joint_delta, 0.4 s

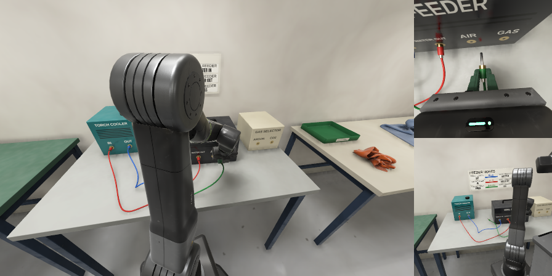R joints 42 18 102 15 40 -35, 376 -313 102, 38 -11 -92, -28 -96 0, 15. Torso joints 399. Base. Camera -88 -35 600, 77 -32 -55, -39 -92 0

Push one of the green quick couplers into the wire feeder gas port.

R556574450533485422485
